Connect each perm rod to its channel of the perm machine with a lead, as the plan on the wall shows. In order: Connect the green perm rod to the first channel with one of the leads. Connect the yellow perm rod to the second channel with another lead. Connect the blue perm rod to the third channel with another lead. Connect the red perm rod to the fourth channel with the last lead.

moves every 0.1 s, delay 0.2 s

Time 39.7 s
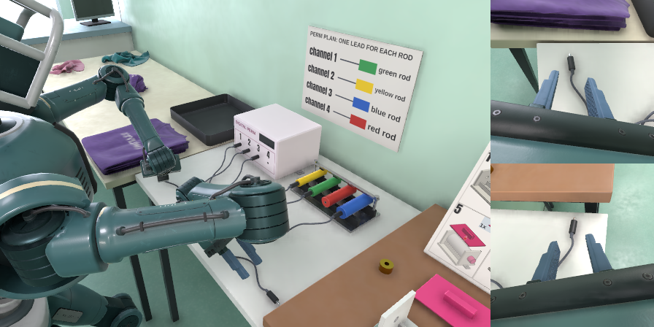C532 R505655387562563453440500420040e505587356 L430656491475563573595500532041e402587502

R519512485500518500500 L493511522500484500500
R518513485500517500500 L493512520500485500500
R516515486500513500500 L493514519500488500500
R512516488500509500500 L494517516500492500500
R508516491500505500500 L495517510500496500500
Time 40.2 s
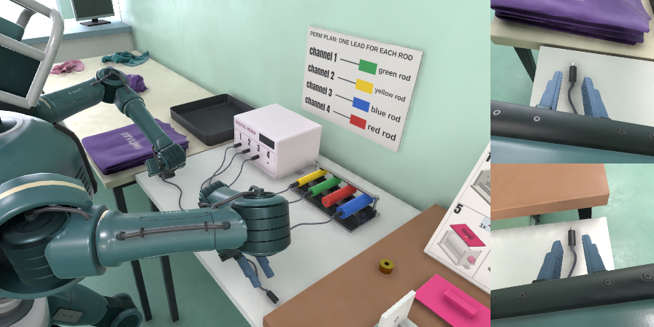C532 R512660382549564440422500437030e505591352 L427661499460564566585500552031e398590505

R504514495 L496514506
R502508498 L498508503
R500503500
hold
R500501500500500500496 L500501500500500500495
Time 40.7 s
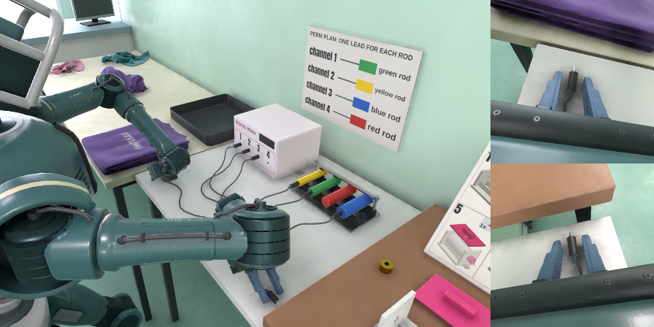C532 R516667378543564436417500444030e506595350 L425668504455564563581500558031e396594505

hold
hold
hold
R500501500500500500474 L500501500499500500474
hold
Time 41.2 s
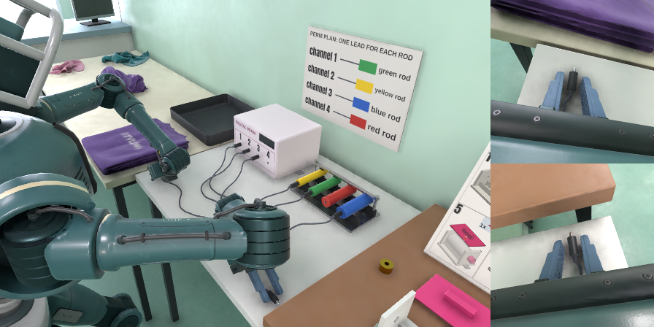C532 R516667378543564436417501444026e506595350 L425668504455563563581500558026e396594505

hold
hold
R499500500 L499500499
R498493502 L501494497
R497485504 L503486495
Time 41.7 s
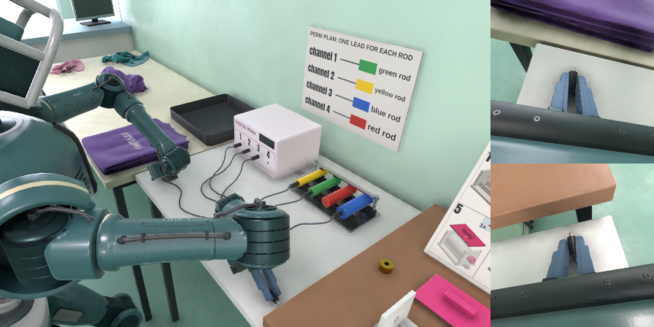C532 R516667378544564436417501444012e506595350 L425668504455564563581500558012e396594505

R497481506 L504480494
R496482505 L504481495
R498489504 L503489497
hold
hold
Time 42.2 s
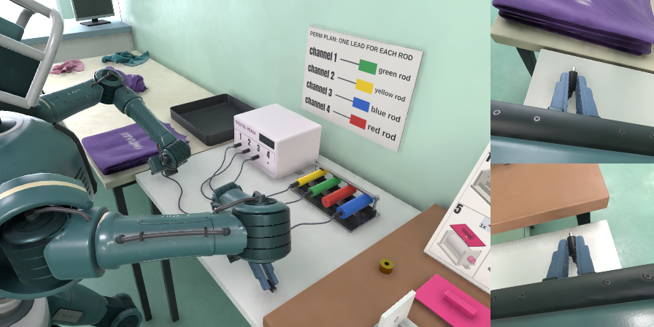C532 R514660380543564436417501444012e506592350 L426660502455564562581500558012e396591505

hold
R506498507500494500500 L510498502501506500500
R514496515500488500500e499492506 L522496503500512500500e511492494
R519494521500483500500e499488508 L530494503500516500500
R521494523500481500500 L535493503500519500500
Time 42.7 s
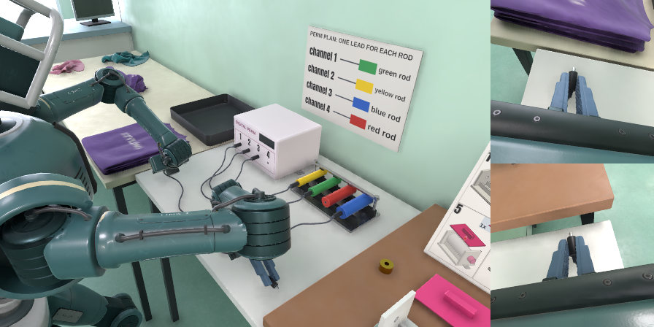C532 R516659382547564439421500439012e506591351 L429660503459564565584500554012e397590505

R522493525500480500500 L536494503500520500500
R522493525500480500500 L536494503500520500500
R520494526500480500500 L536494502500520500500
R518494527500480500500 L536494500500520499500
R516495528500480500500 L537494498500520499500
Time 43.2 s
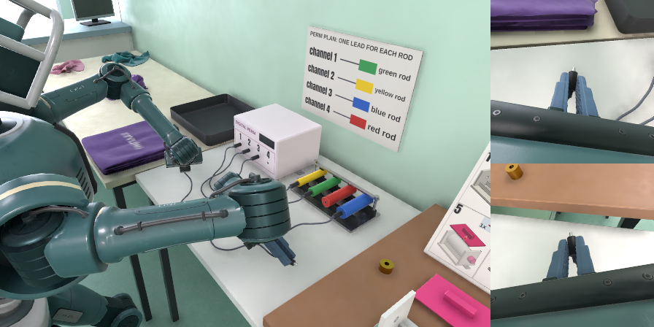C532 R527655395565564458446500416012e505585354 L448656505483563575598501521012e403585501

R515495528501480500500 L537495496500520500500
R515495529501480500500e499491500 L537496495500520500500
R514496528500480500500 L537496495500520500500
R512496529500480500500 L536496494499520500500e505493495
R510497529501481500500 L535497492499520499500
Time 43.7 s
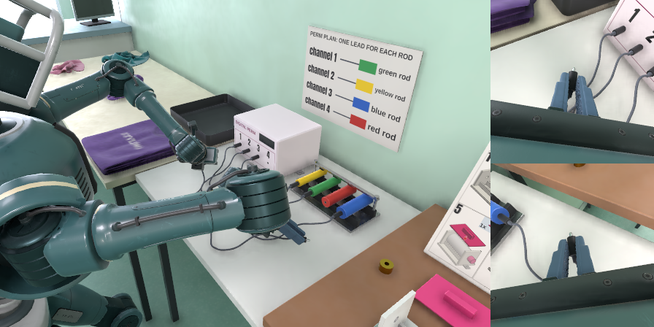C532 R536652411576564485481500402012e504581355 L468653503512563576599500484012e407582498

R509498528501480500500 L535498490500520499500
R507499528500480500500 L534499488500520500500
R506500528500480500500 L533500487500520500500
R505501529501480500500e500499500 L533500487499520499500
R507503527501480500500e500499500 L532502489499519500500
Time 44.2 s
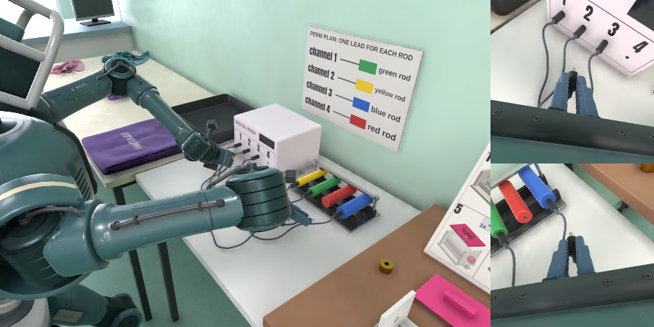C532 R541651426576564513517499401012e504580354 L487652499538564567586501450012e410580496

R508504526500481501500 L531504492500519500500
R510507522500483501500 L527508498500517500500
R512510518500485500500 L523510503500515499500e501506500
R511509512500490500500 L517509504500510499500
R508506508501495500500 L510506504500506500500
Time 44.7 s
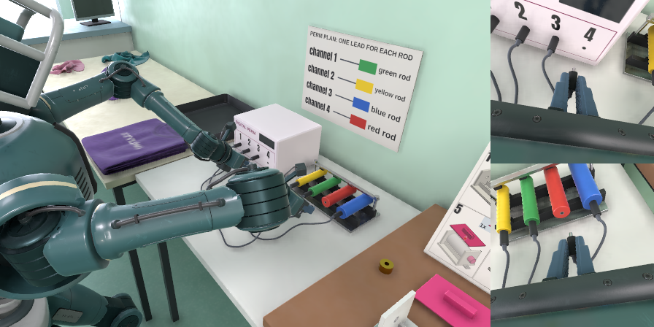C532 R545653440567564538550500413012e504581355 L503655495558564550565500424012e412582495

R504503504501498500500 L504503503
L501501502
hold
hold
R506499504e500504502 L506500504
R512499509e500510505 L512500508
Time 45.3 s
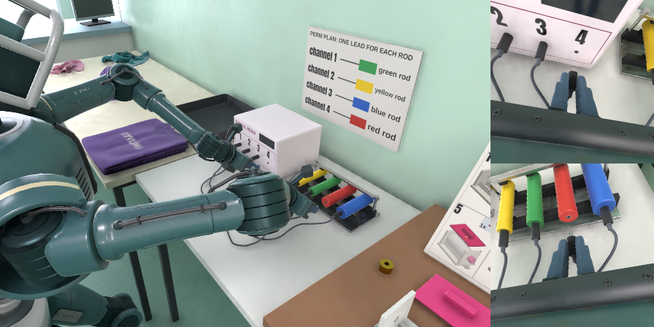C532 R548656443564564543556500417012e504583356 L507657497563563545558500419012e412584495

R514501510 L514500510
R512501509 L513500509
R511499509 L512499508
R510500507 L510500507
R509500507 L510500506
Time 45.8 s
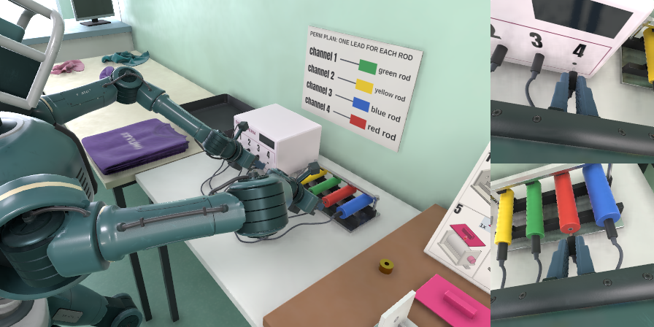C532 R554655447564564543556500417012e504586359 L513657501562564545558500419012e415586493

R510500508 L510500506
R509500507 L509500506
hold
hold
R502500503 L502500501
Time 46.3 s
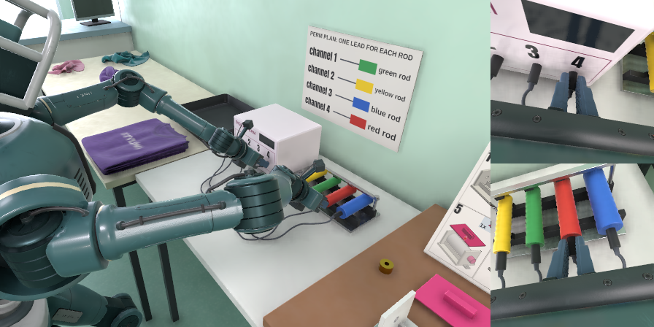C532 R556655448564565542556500417012e503587361 L515657503562564545559501419012e417587491

R498499500 L499500499
R498499500 L498500498
R498499500
L499499499
hold
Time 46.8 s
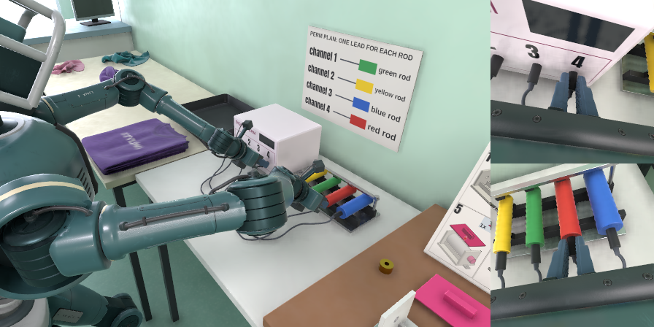C532 R556656448564564543556500417012e504587360 L515657503563563546559500419012e416587492

R498499500500500500516 L499499499499500500516
hold
hold
hold
R500499499 L499499499
R495490495 L494490496e497488502
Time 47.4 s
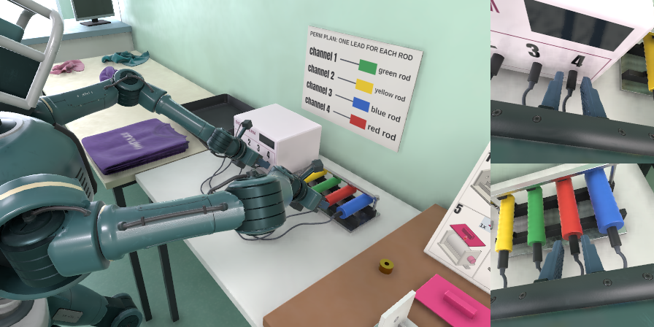C532 R555655448564564543556500417028e504587360 L515656503563564545559500419028e416587492

R489480490500500500532 L487480493500500500532
R484472484e501476478 L479472491
R481469478 L472470491
R479466472 L466467490
R478465468 L463466490e471471513
